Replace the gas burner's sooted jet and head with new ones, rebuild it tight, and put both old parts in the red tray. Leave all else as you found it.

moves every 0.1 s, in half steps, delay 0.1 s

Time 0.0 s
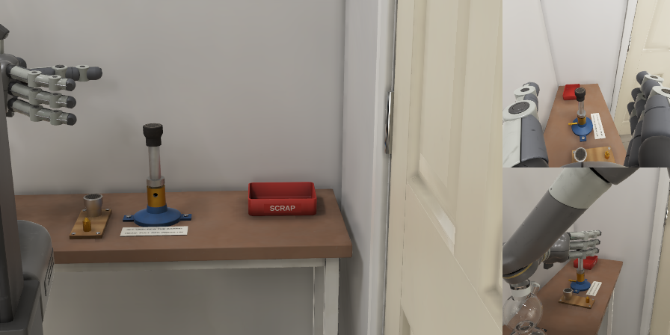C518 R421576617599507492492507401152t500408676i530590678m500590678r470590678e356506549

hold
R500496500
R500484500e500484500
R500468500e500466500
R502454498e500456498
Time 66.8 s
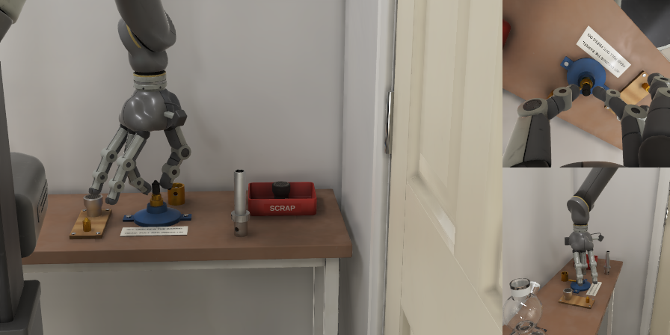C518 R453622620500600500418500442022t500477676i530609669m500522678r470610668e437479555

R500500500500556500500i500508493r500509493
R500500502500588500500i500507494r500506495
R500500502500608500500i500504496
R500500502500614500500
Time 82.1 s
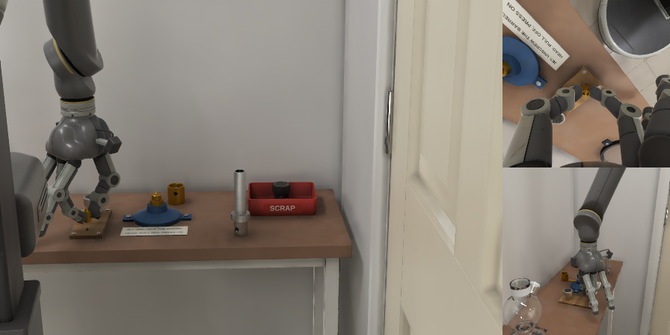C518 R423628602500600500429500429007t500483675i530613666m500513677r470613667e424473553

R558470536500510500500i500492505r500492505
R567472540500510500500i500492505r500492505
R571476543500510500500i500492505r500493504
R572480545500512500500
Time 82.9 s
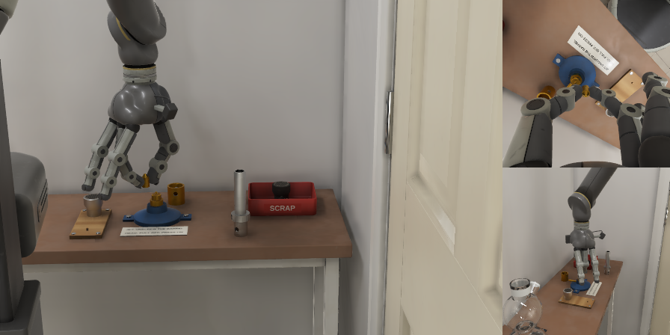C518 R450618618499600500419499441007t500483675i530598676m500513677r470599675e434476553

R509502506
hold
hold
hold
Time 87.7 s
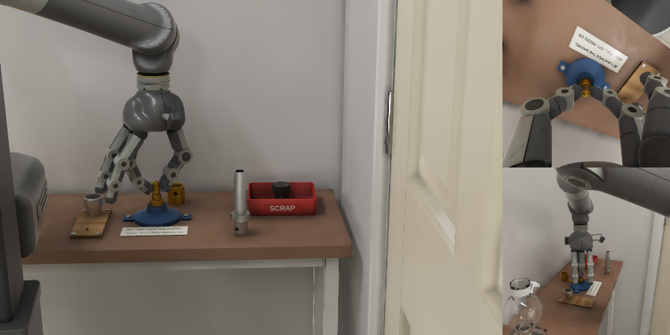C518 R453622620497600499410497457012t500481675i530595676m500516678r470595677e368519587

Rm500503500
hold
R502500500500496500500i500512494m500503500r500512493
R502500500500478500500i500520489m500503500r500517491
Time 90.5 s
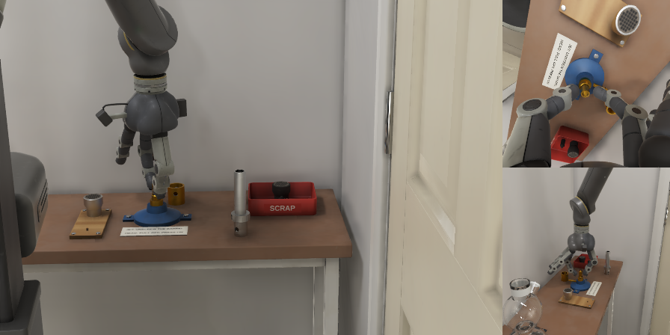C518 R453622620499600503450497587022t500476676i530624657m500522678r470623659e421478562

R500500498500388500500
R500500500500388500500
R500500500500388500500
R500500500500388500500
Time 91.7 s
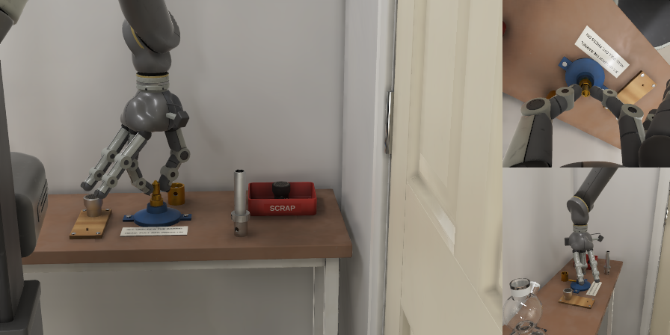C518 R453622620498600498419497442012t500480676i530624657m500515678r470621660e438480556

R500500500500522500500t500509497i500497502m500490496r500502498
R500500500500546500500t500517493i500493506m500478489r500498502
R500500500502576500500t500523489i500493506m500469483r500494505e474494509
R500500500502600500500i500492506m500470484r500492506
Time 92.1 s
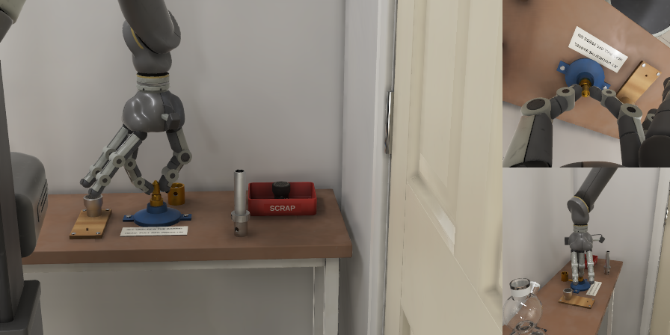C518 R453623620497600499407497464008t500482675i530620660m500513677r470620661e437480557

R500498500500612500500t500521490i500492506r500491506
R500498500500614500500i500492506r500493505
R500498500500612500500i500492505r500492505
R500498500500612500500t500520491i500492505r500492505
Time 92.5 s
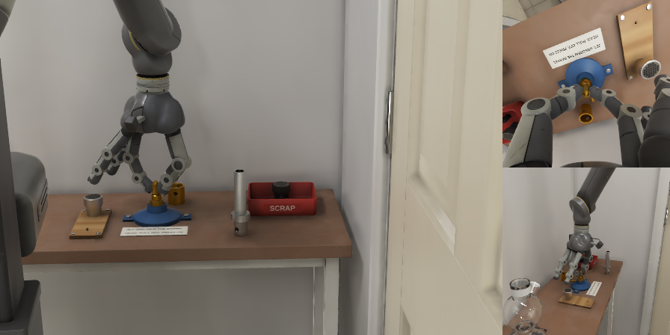C518 R453623620498600502412497547007t500483675i530611667m500513677r470611668e429479559

R500498500500614500500i500492505
R500498500500614500500i500492505r500494503
R500498500500612500500i500492504r500495502
R500498500500612500500e445508519
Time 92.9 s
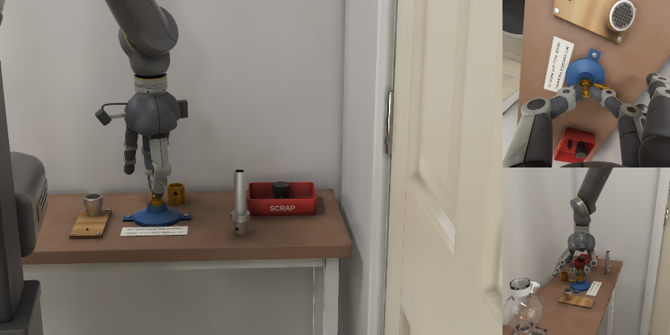C518 R453623620500600503479497598007t500483675i530602673m500513677r470602673e420478563

R500498500498612500500r500495502
R500498500498612500500i500496501r500495502
R500498500500612500500
R500498500500612500500
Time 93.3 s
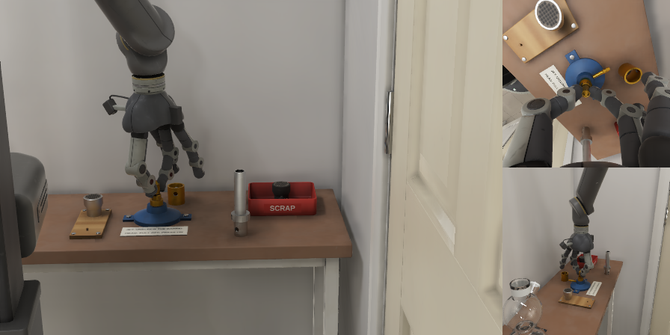C518 R453623620502600502561497579007t500483675i530596676m500513677r470596675e408481567

R500498500500612500500
R500498500500612498500
R500498500500612498500
R500498500500612500500
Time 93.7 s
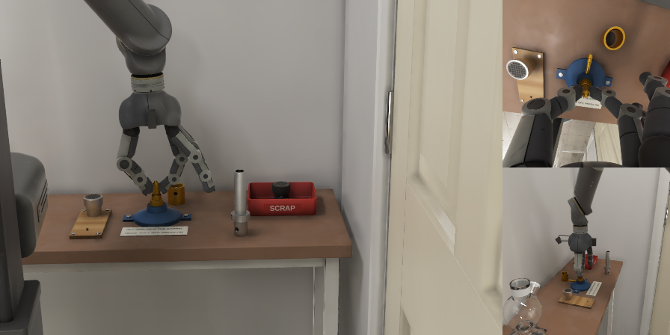C518 R453623620503600500600497505007t500483675i530594676m500513677r470595676e397485572

R500498500500614500500
R500498500500614500500e448544526
R500498500500612500500
R500498500500612500500
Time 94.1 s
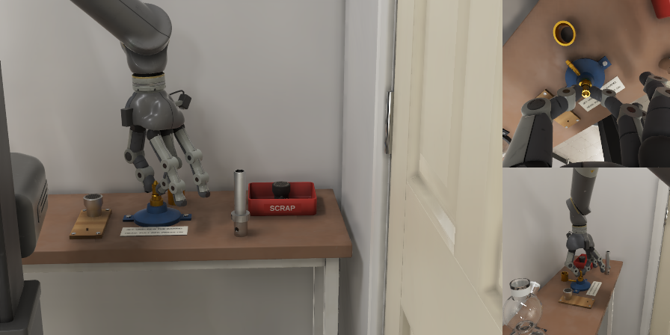C518 R453623620502600498568497426007t500483675i530594676m500513677r470595676e386493578

R500498500500612500500
R500498500500612500500
R500498500500612500500
R500498500500612500500
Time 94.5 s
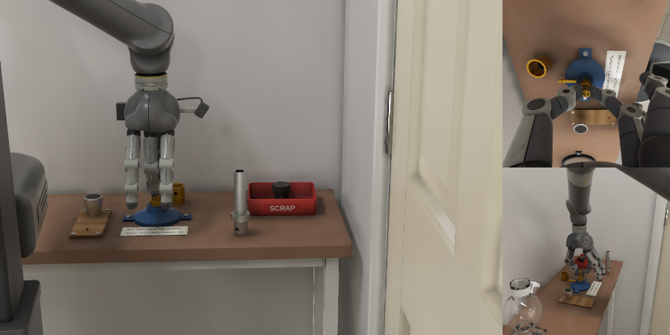C518 R453623620499600497487497401007t500483675i530594676m500513677r470595676e377504583

R500498500500612500500
R500498500500608500500t500515494m500477489
R500498500500586500500t500505498m500492497
R498498500500558500500t500499500m500501500
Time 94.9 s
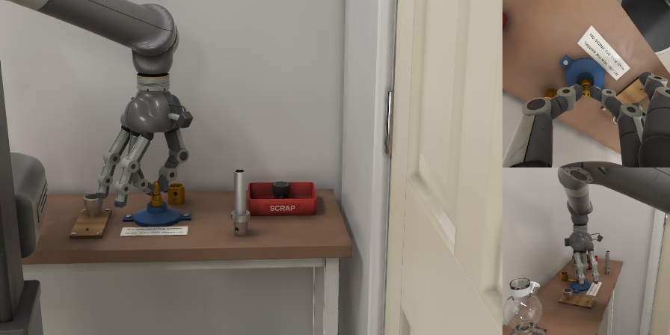C518 R453623620497600499418497442008t500483675i530594676m500514677r470595676e370515586

R500498500500530500500t500498500m500502500
R500500500500510500500t500497500m500503500
Rt500496500m500503500
Rt500495500i500514493m500505500r500514493
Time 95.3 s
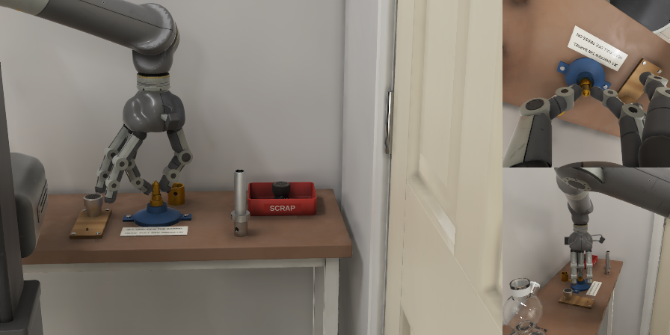C518 R453623620497600499408497460013t500480676i530594676m500516678r470595676e368519587

Rt500497500i500517491m500505500r500517491
R500500498500496500500i500521488r500517490
R500500498500478500500t500499500i500515490r500516489
R500500500500454500500i500512491r500514490
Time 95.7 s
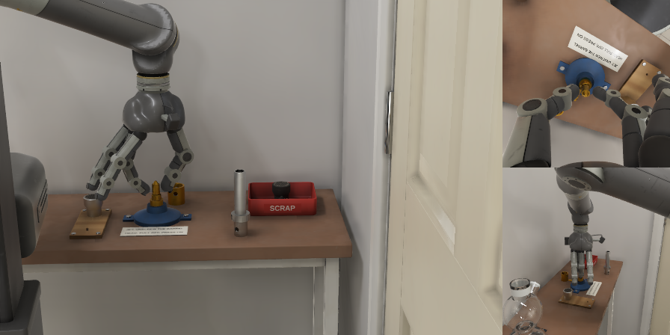C518 R453623620497600499410497457022t500476676i530613666m500521678r470611667e368519587

R500500500500424500500i500509493r500510492
R500498500500398500500r500505495
R500498498500388500500i500504497
R502498500500388500500r500502498
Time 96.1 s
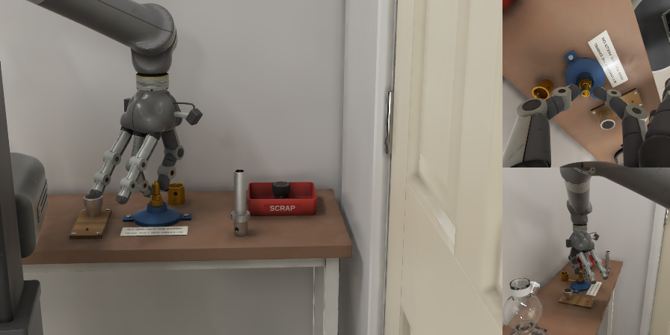C518 R453623620498600497454497411023t500476676i530624658m500522678r470623658e373511585

R502500500500388500500
R500500500500388500500
R500498498500388500500
R500498500500388500500
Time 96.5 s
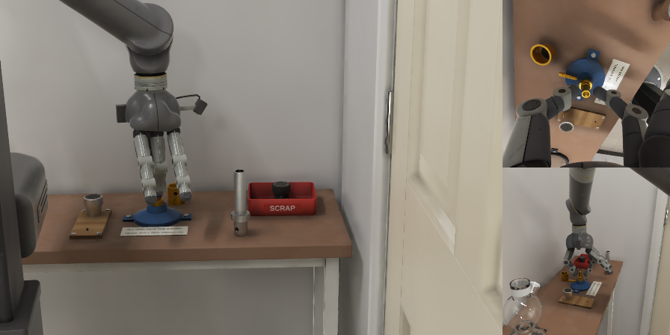C518 R453623620500600497538497407023t500476676i530625657m500522678r470625656e381500581

R500500500500388500500e537462479
R500500500500388500500
R500498500500386500500
R500498500500388500500
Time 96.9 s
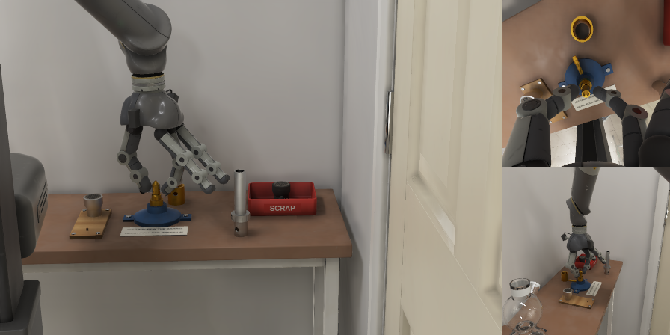C518 R453623620503600498595497469023t500476676i530625657m500522678r470625656e390491576

R500500500500388500500
R500500500500388500500
R500498500500388500500
R500498500500388502500
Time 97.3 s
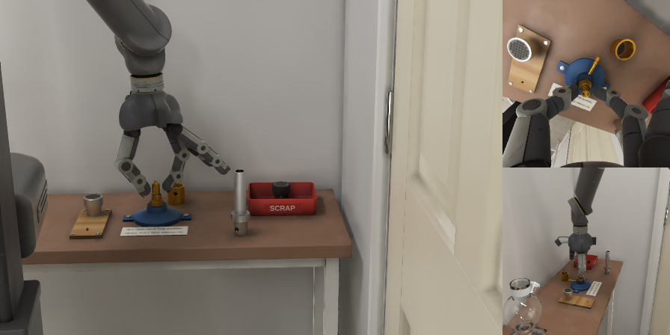C518 R453623620503600501585497553023t500476676i530625657m500522678r470625656e401484571

R500500500500388502500
R500500500500388500500
R500500500500388500500
R500500500500388500500
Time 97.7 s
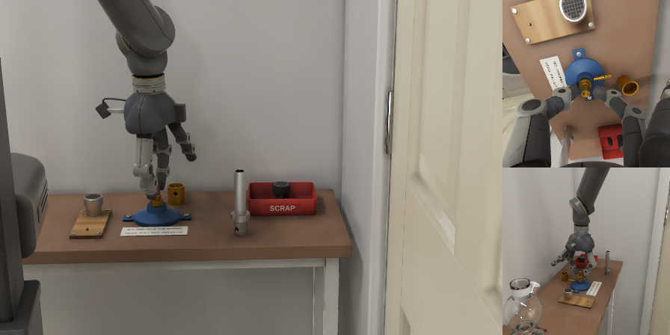C518 R453623620501600503514497599023t500476676i530625657m500522678r470625656e413480565

R500500500500388500500e542496486
R498500500500388502500
R498500500500388502500
R502500498500388500500
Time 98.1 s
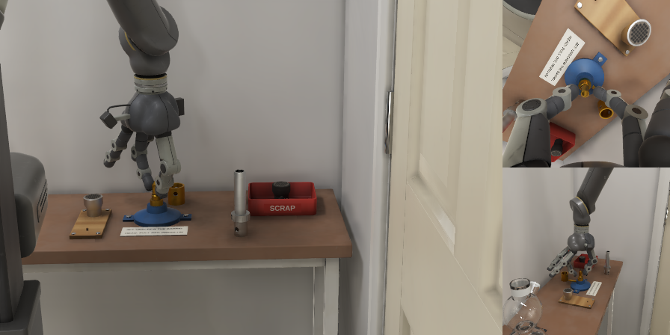C518 R452623620498600503433497574023t500476676i530625657m500522678r470625656e422479562

R502500500500390500500
R498500500500388500500
R498500498500388500500
R500500498500392500500t500504500m500497500
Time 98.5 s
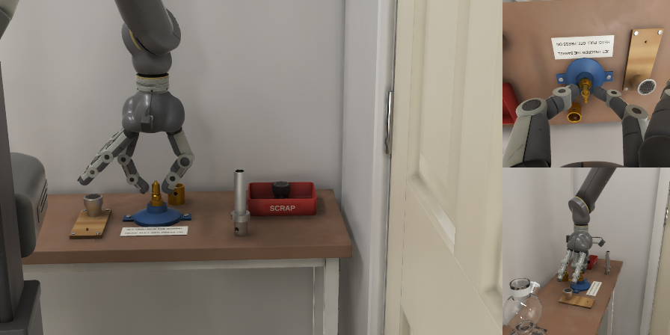C518 R452623620497600501400497497023t500476676i530625657m500522678r470625656e432479558

R502500500500414500500t500505500m500496500
R500500500500442500500
R500500500500470500500t500505500m500496500
R500500500t500505500m500496500
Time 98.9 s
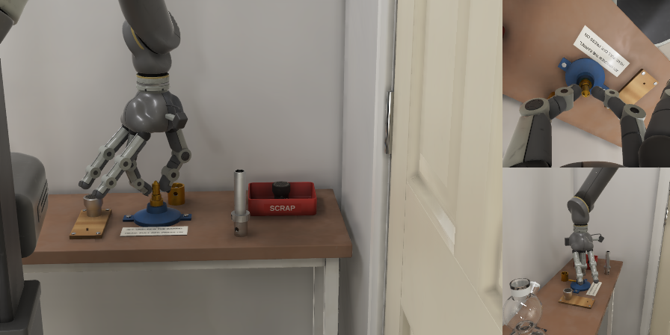C518 R453623620497600499418497443015t500480676i530625657m500518678r470625656e438480556

Rt500502500m500496500
Rt500499500m500496500
R498500500500504500500t500505498m500494498r500499501
R498500500500522500500t500513495i500496503m500483493r500496504e487498505
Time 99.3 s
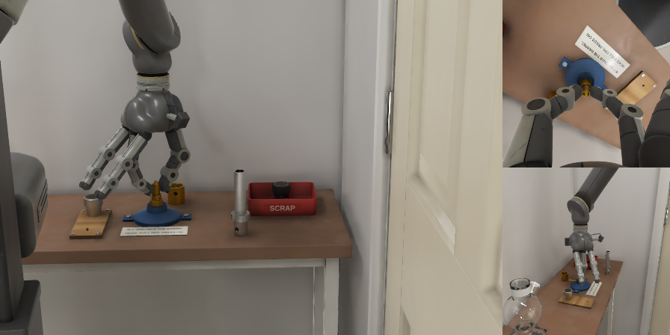C518 R453623620497600499419497442011t500481676i530625657m500515678r470625656e438480556

R500500500500546500500t500521491i500493506m500473486r500493506
R500500500500578500500t500522490i500492507m500471484r500493506
R500500500500604500500t500522490i500492506m500470484r500492506
R498498500500614500500i500492506r500492506
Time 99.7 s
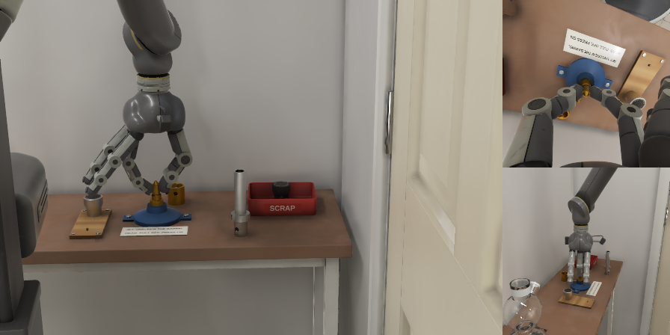C518 R453623620497600500401497484007t500483675i530618663m500514677r470618662e435480557

R498498502500614500500i500492506r500492506
R500498502500614500500i500492505r500492505
R500498502500614500500i500492505r500492505
R500498502500614500500i500496502r500492505e452500517
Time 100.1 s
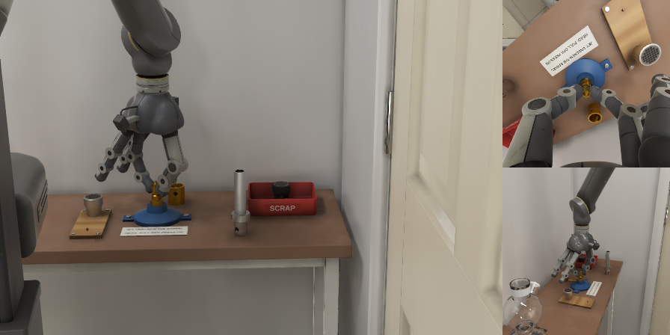C518 R453623620498600502425497566007t500484675i530608670m500514677r470609669e427479560

R500498502500614500500i500495503r500492505
R500498502500614498500i500495503r500492504
R500498502500616498500
R500498502500616500500
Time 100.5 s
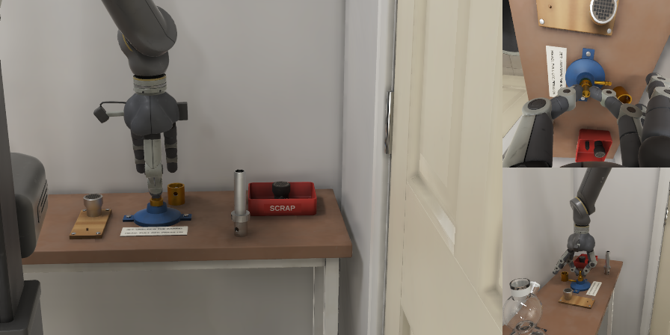C518 R453623620501600503503497600007t500483675i530602674m500513677r470599674e416479564

R502498500500614500500r500496502
R502498500500612500500
R500500500500614500500
R502498500500616500500e439526526
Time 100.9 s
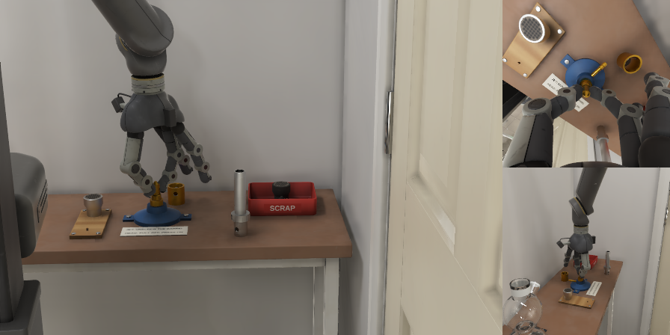C518 R453623620502600501579497561007t500484675i530601674m500514677r470595676e406482569

R502498500500614498500
R500500500498614498500
R500498500500614500500
R500498498500614500500
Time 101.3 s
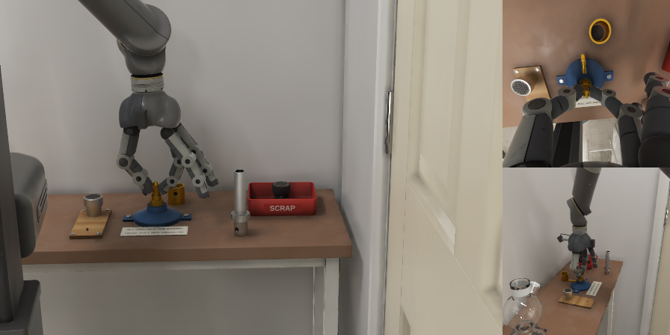C518 R453623620503600499597497476007t500484675i530601674m500514677r470594677e393488575

R500498498500614500500
R500498498500614500500
R500498498500614500500
R500500498500614500500
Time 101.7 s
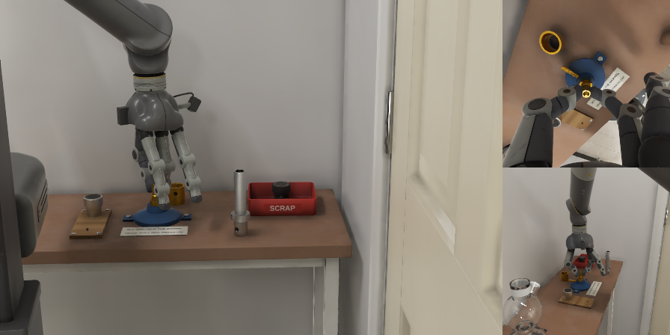C518 R453623620501600497544497410007t500484675i530601674m500514677r470594677e383497580

R500500498500614500500
R500498498500614500500
R498498500500614500500
R498498500500614500500
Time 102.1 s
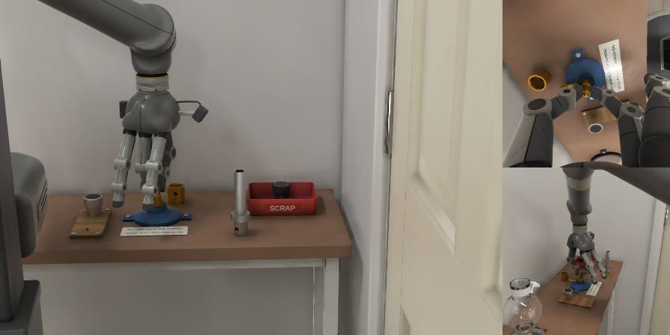C518 R453623620498600498458497409007t500484675i530601674m500514677r470594677e375508584

R498498500500608500500t500516493m500477489
R498498500500572500500t500506498m500492497
R498498500500534502500t500499500m500501500
R500500498500514502500t500498500m500502500
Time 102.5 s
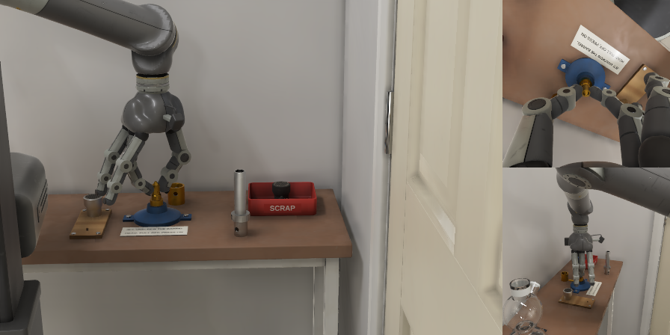C518 R453623620497600499411497454008t500482676i530601674m500514677r470594677e369518587

Rt500498499m500503500
Rt500497500m500504500
Rt500495499i500512493m500506500r500515492
Rt500495500i500514491r500522487
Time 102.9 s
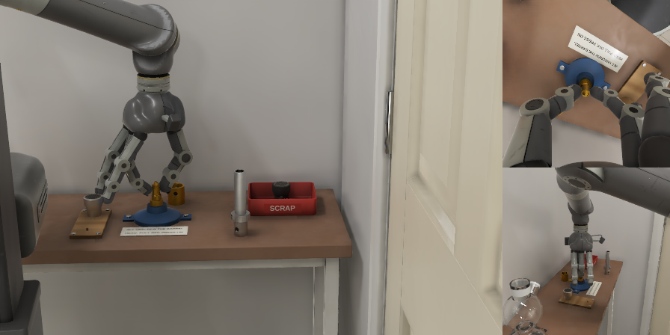C518 R453623620497600499410497457015t500479676i530601674m500518678r470595677e369519587

Rt500497500i500513491r500523486
R500496500i500509493r500516489
R500490500i500511491r500510492
R500482500i500510492r500505495
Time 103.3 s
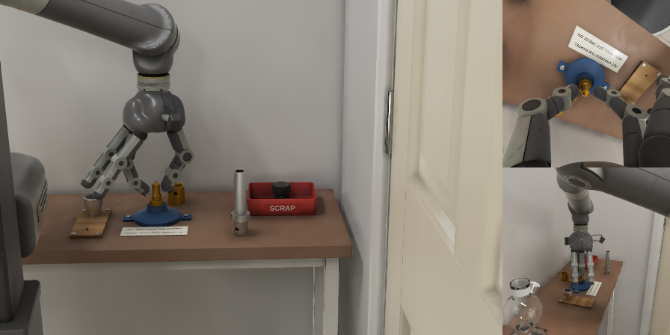C518 R453622620497600499410497457023t500476676i530616664m500522678r470620661e369518587

R500474500r500503497
R500470502502488498500r500505496
R502468509509462494500r500505496
R503470515514438491500t500492500m500508500
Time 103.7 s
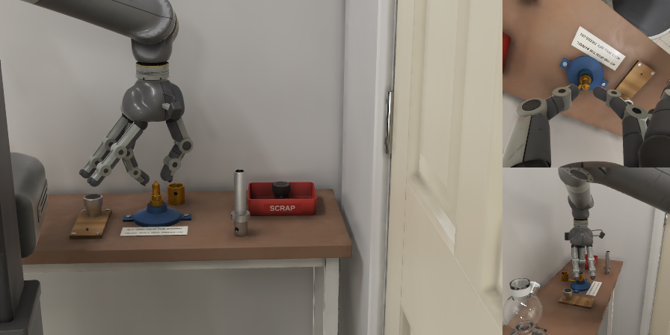C518 R453617620498600501413499450023t500476676i530625657m500522678r470622659e368515585

R506474520515418489500t500489500m500511500
R511482525513406484500e513448474
R512490531512402480500e519456479
R511498535511402478500
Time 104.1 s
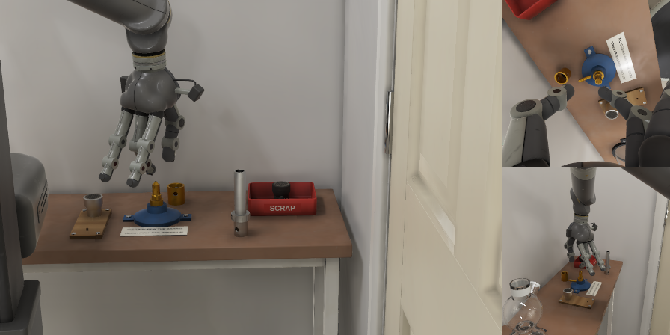C518 R455612625504599512462513409042t500467676i530625657m500532678r470623658e370503580

R511508537509402475500
R513520537507404475500r500502498
R511528535504406472500
R512534533502408472500
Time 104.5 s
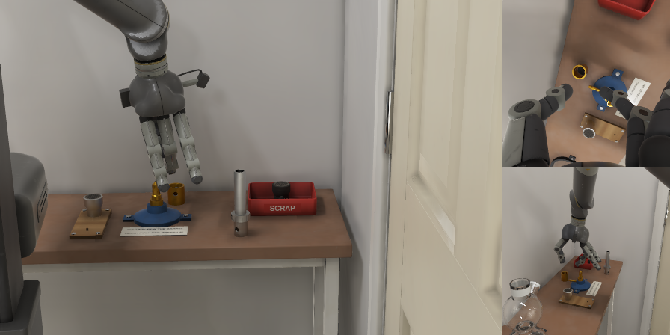C518 R458615634509597523537518409044t500465676i530625657m500533678r470623658e377495577

R510536533500410471500
R509532526500418471500e538496506
R505524517500440480500
R500514508498464487500
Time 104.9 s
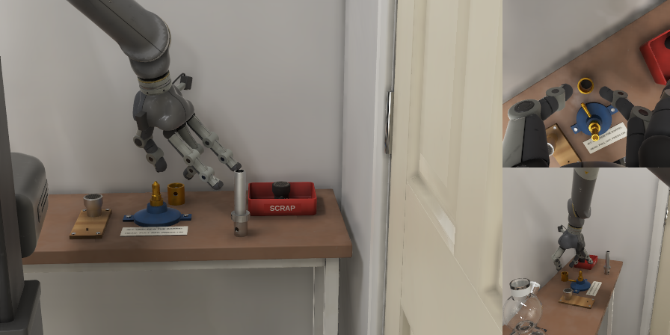C518 R460622640512595529587504450045t500465676i530625657m500533678r470623659e387494578

R501506504499484494500
hold
hold
hold
R498518498
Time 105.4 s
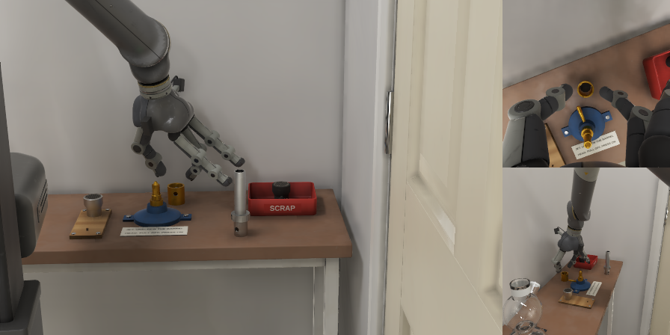C518 R460623641513595530592500461045t500465676i530625657m500533678r470623659e389493578

R498536498
R500538498
R500528498t500504500m500497500r500502498
R500518500t500505500m500496500
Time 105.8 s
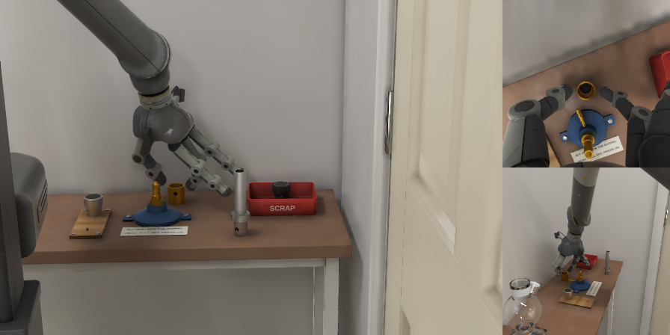C518 R460629641513595530592500460045t500465676i530625657m500533678r470623659e391496580

R500512500
R500506500t500505500m500496500
Rt500505500m500496500
Rm500496500
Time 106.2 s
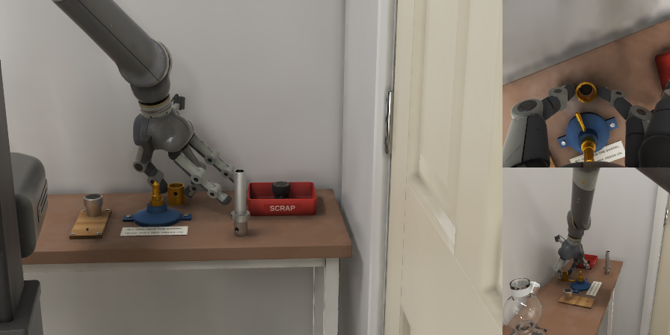C518 R460632641513595530592500460036t500470676i530625657m500529678r470622659e392497582

Rt500505500m500496500
Rt500503499m500495499r500502498
Rt500510497i500497503m500485495r500499501
R500496500t500516494i500493506m500474490r500495504
R500490500t500518493i500491508m500472489r500492506
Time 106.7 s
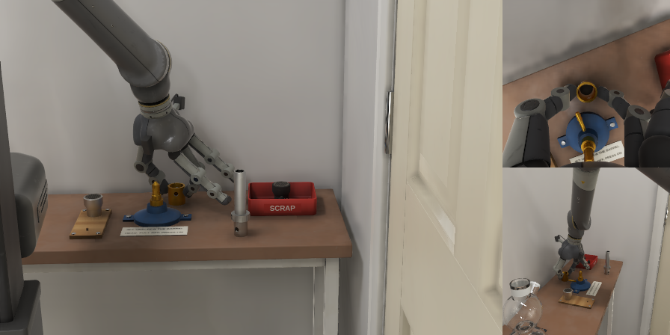C518 R460632641513595530592500460029t500473676i530624657m500526678r470621660e392497582

R500480500t500519493i500492507m500472489r500491507
R500468500i500492506r500492506
R498456498i500492506r500492505
R493446482i500494504
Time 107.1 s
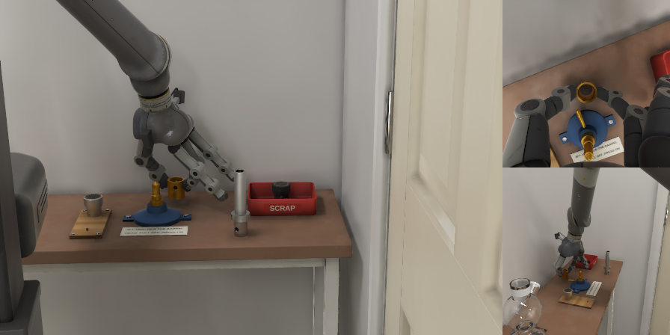C518 R460628641513594530592500460027t500474675i530614666m500524677r470612667e391495580

R487440465500502502500i500495503r500496503
R484438450i500498501r500494504
R481444443i500496502r500494503
R480462437i500495503r500501499
